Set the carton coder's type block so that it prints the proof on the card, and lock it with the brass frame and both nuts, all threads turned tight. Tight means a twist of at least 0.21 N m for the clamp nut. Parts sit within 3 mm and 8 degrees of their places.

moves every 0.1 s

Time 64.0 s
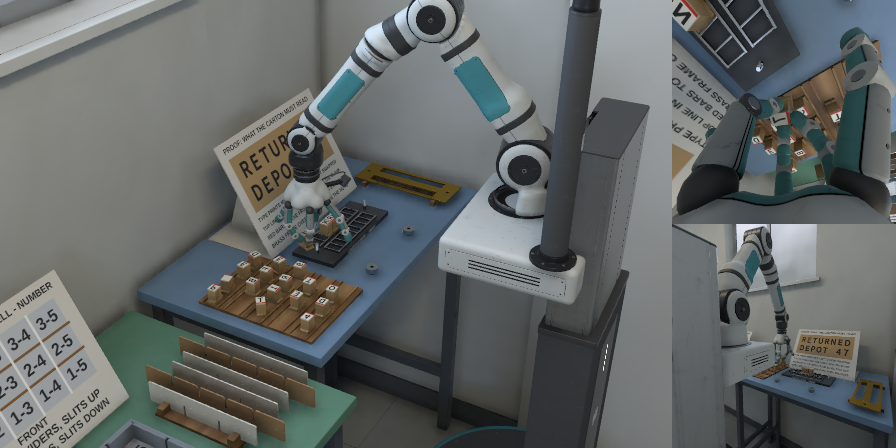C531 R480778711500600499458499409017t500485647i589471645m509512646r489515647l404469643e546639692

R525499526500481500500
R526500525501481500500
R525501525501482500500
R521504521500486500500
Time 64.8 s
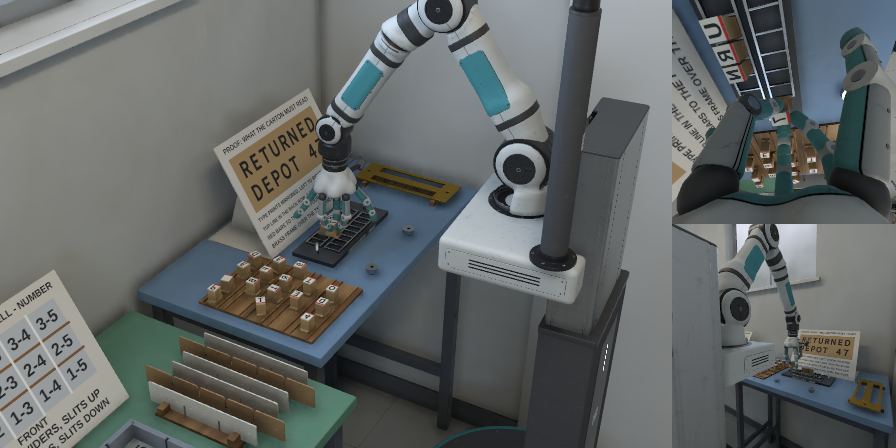C531 R495780726500600499493499400017t500485647i589471645m509513646r489515647l404469643e552637698

hold
R503503502498499501500
R504508503495499503500
R503512503
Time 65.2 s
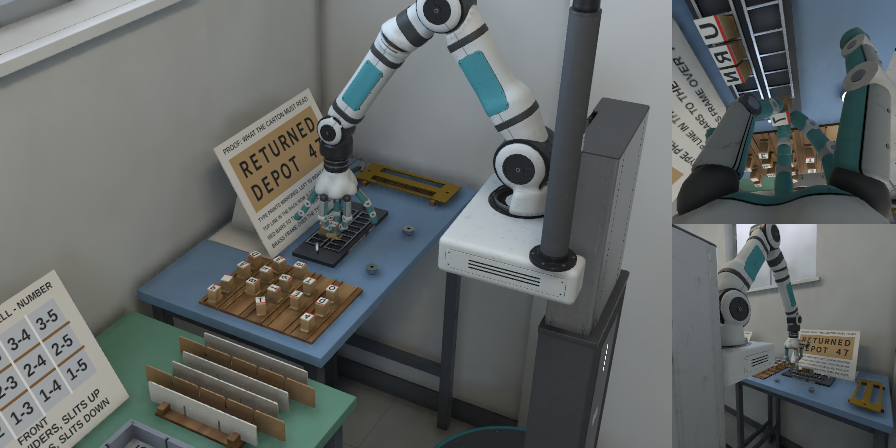C531 R496782727498600496494496400017t500485647i589471645m509513646r489515647l404469643e552638700

R502513502
R501512500
R501509500
R501507500
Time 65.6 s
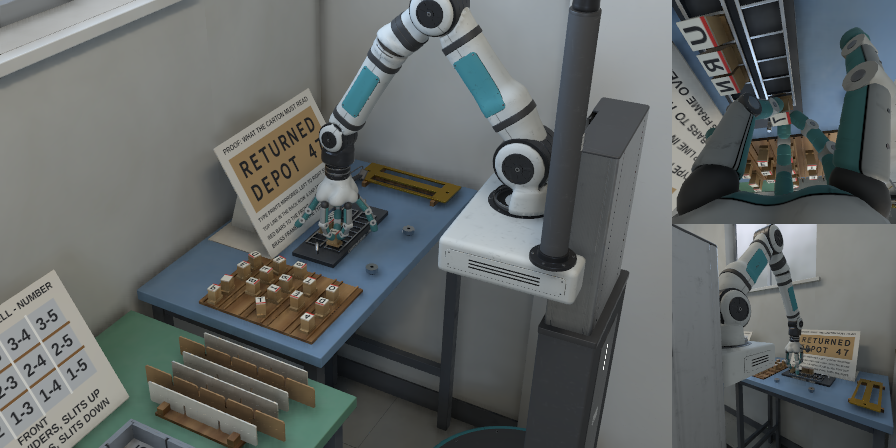C531 R496787727498600495494495400017t500485647i589471645m509513646r489515647l404469643e549641702

R501506500
R501505500
R501503500
R501501500
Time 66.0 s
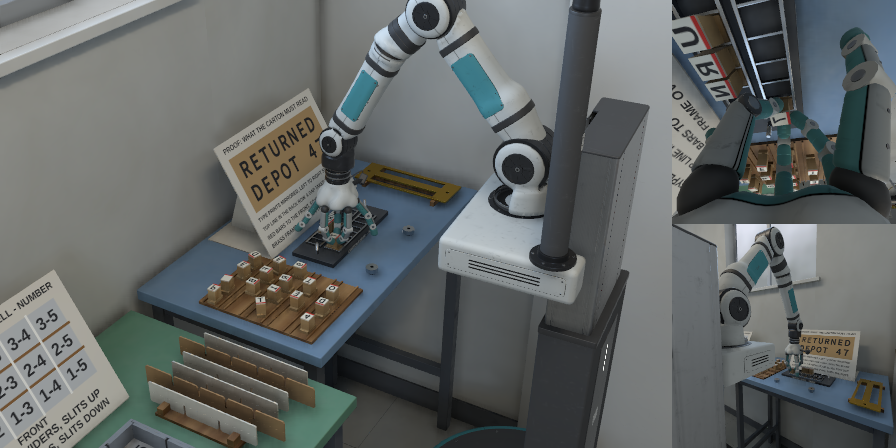C531 R496790727498600495494495400017t500485647i589471645m509513646r489515647l404469643e547642703

hold
hold
R502499501499499500500t499505498m498499499r505493496l497499498
Rt500502500m499500500r502497499l499500499
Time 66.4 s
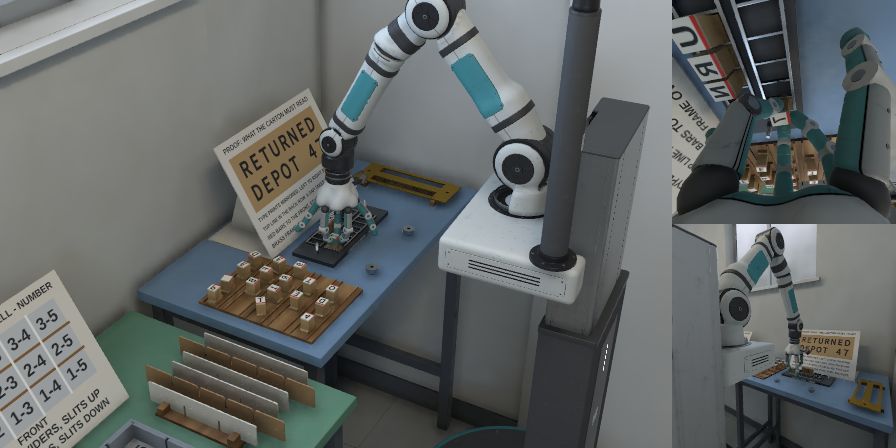C531 R496790727498600494495494400017t500485647i589471645m509513646r489515647l404469643e547642703

R501499500500500500500t500499500m500501500r500501500l499500500
Rr500501500
Rt500499499m501501499r500501499l498499499
Rm501501500r499500500
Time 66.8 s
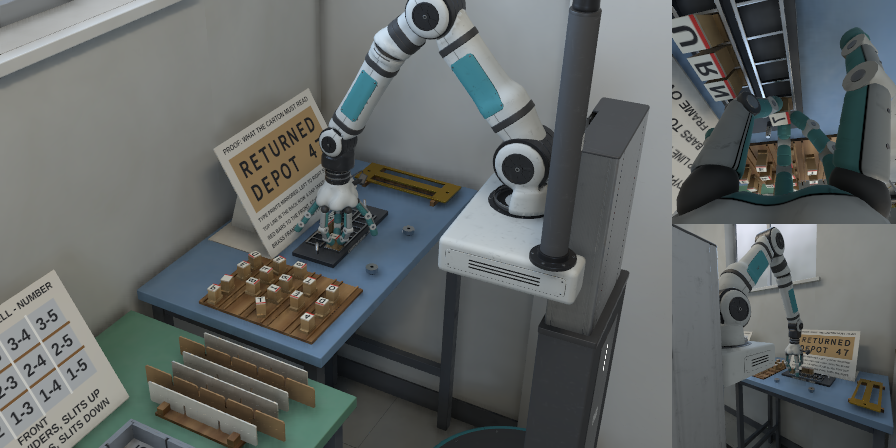C531 R496790727498600494495494400020t500483647i589471645m509514646r488517648l404469642e547642703

Rt500496499i504499498m502503500r498502499l497499498
Rt500493500i511497494m504505501r497504500l493498495
Ri515495491r498503499l491497493
Ri515495490l487496490
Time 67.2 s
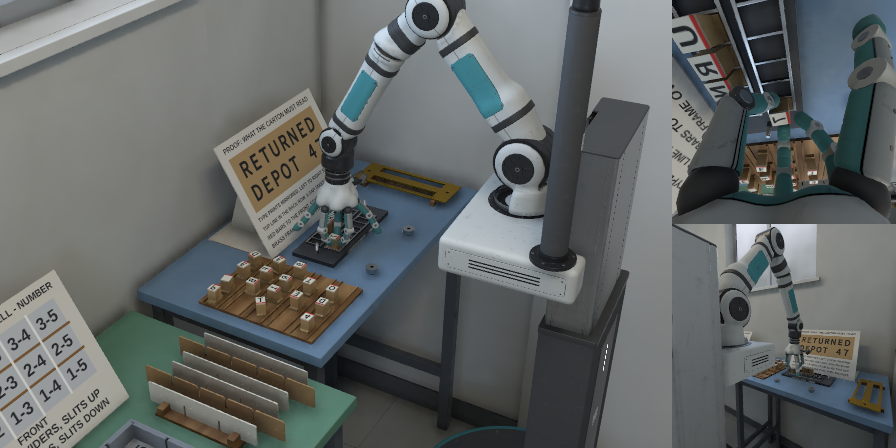C531 R496790727498600494495494400031t500477647i601467639m513518647r485520647l400468640e547642703

Ri512496491r501500500l489496491
Ri509497493r501499500l492497493
R501498501i506498495
R501490501l496499497
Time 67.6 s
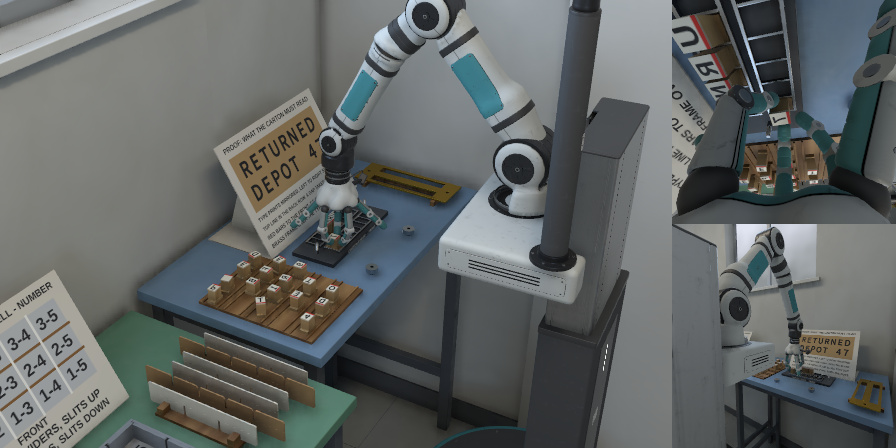C531 R496789727498600494495494400031t500476647i612464630m513519647r486519647l394465635e547642703

R501481498500502500500l497499497
R499480484500507501500i501500499
R495484468500512501500t500499500i502499498m501501500r499501500l496499497
R492490457500515501500l497499497
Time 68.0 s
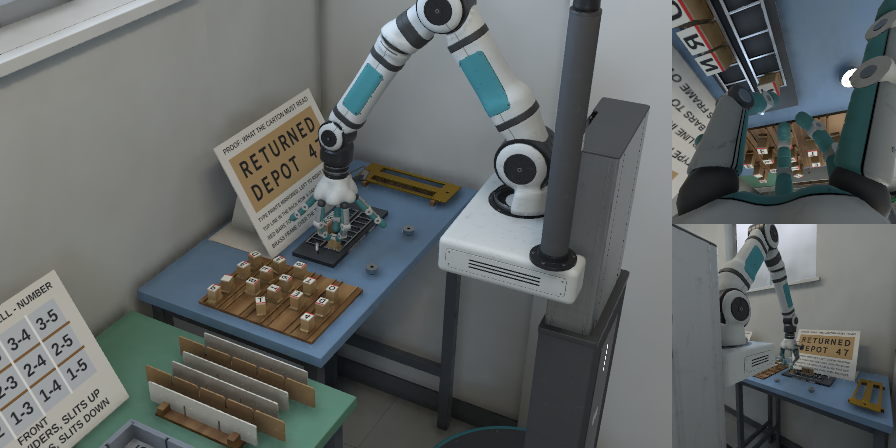C531 R494782720496600495485494401031t500476647i611464631m514519647r486519647l394465635e551638698

R491496451500516501500t500499500
R491499449501517501500i501500499l496499497
R491499449501517501500l496499497
R491499449500517502500
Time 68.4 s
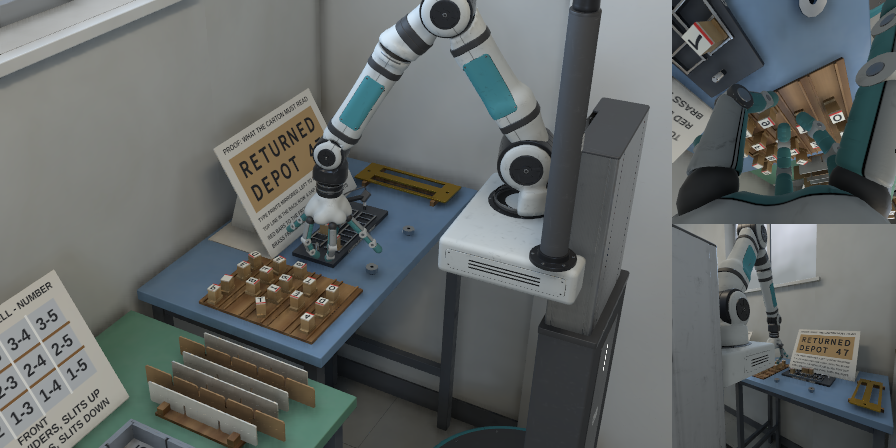C531 R489781695494600499458496409033t500475647i613464629m514520647r486520647l391465633e551636687

R492499449500517502500l496499497
R491499449500517501500l496499496
R491499449500517501500
R491499449500517501500l497499497
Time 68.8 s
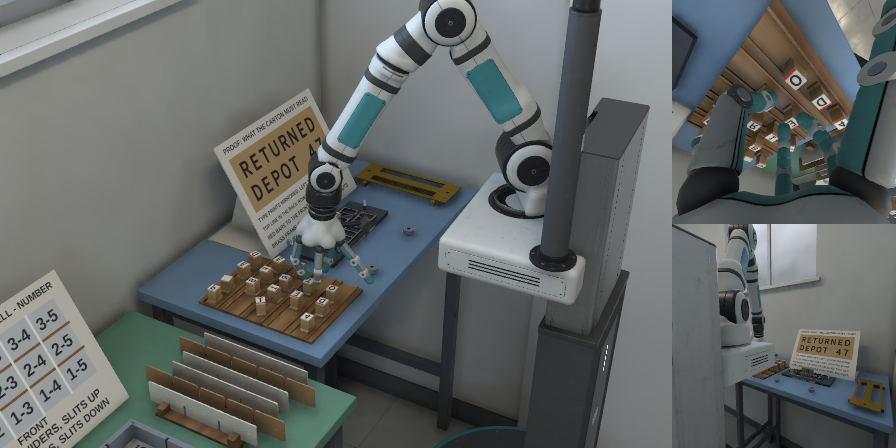C531 R485781673492600502437496423033t500475647i613463629m514520647r486520647l390465632e550636676

R491499449500517501500
R491502452500516501500
R493506457500514501500
R495510467500510501500
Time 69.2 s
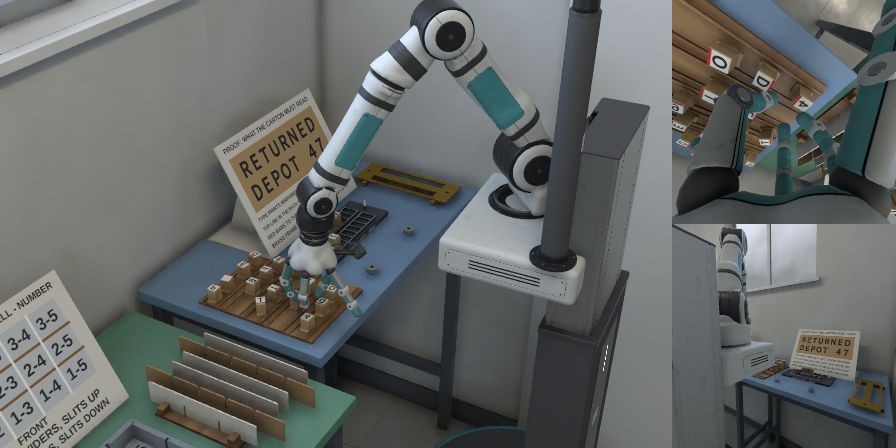C531 R481783653492600505421496439033t500475647i613463629m514520647r486520647l388464631e546639666

R497510478500507501500
R499506490
hold
R501499501
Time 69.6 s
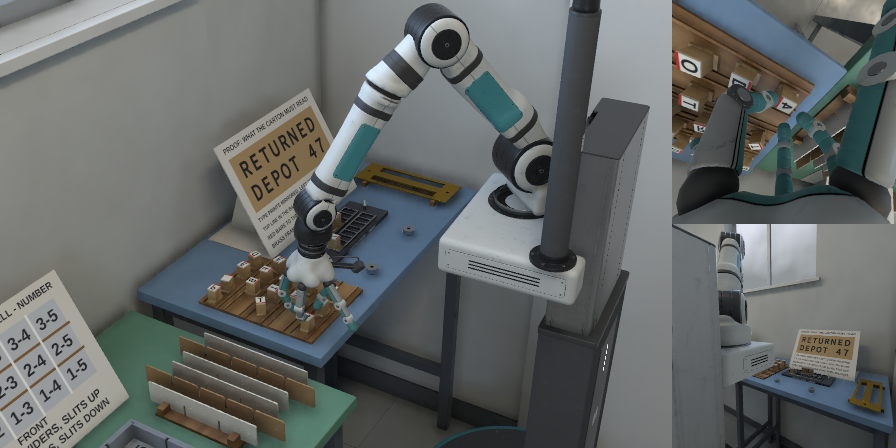C531 R480786649491599505418496442033t500475647i613463629m514520647r486520647l388464631e544641662

hold
R501500500l498499498
R501503501
R500506501500501500500
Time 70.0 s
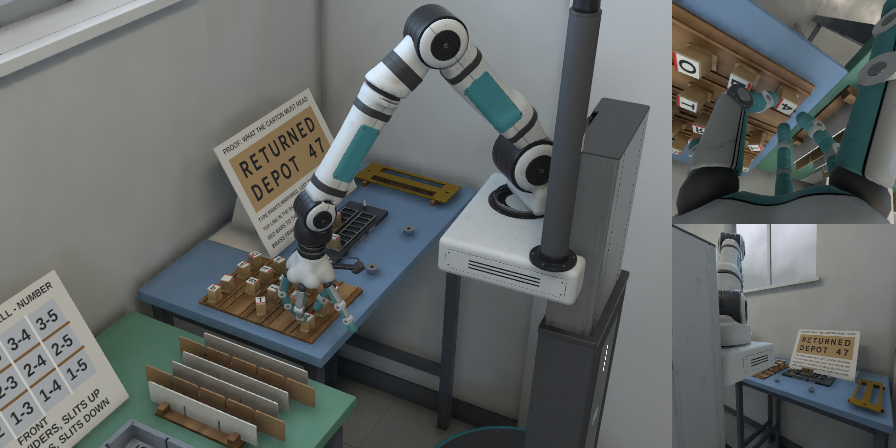C531 R480787649491599505418496442033t500475647i613463629m514520647r486520647l387464629e543642662

R500509501l500500499
R501510500
R501507500
R501504501
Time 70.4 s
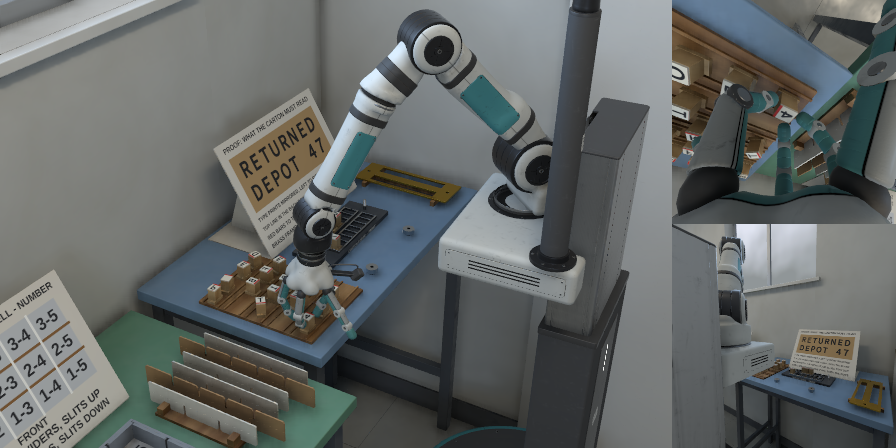C531 R480791649491599505418496443033t500475647i613463629m514520647r486520647l391465633e540644661

Rl498499498
Rl498499498
R502499500t500502500m498498500r501498500l496498496
Rt500506500m497495500r503496500
Rm497495500r503496500l496499496
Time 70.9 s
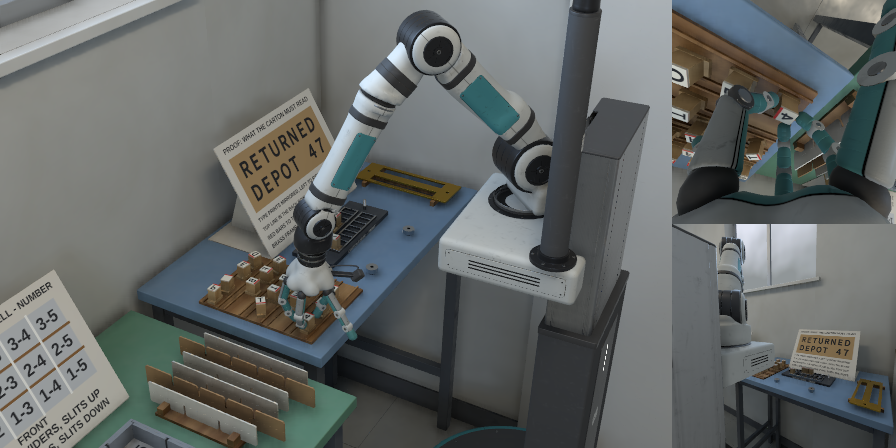C531 R480791649491599505418496443029t500478647i613463629m513518647r486519647l391464632e540644661

Rt500506500m496495500r503495500
Rt500502499m499499499r503495499
Rt500500499m499499499r503495500
Rt500500499r502497500
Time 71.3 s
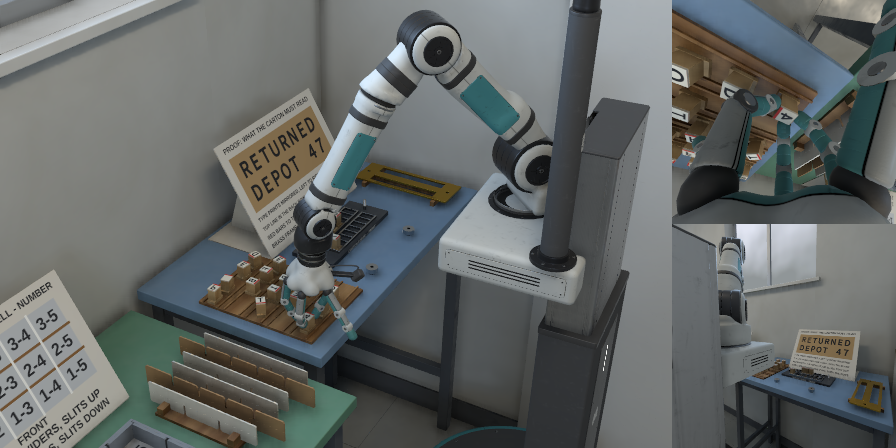C531 R480791649491599505418496443023t500481647i613463629m512516648r489514647l391465633e540644661

Rt500506498i499500501m496495498r502499499l497499497
Rt500509497i495501505m495493497r503498497l500500499
Rt500508497i494502505m496494497l502501502
Ri494502505m496493497l503501503
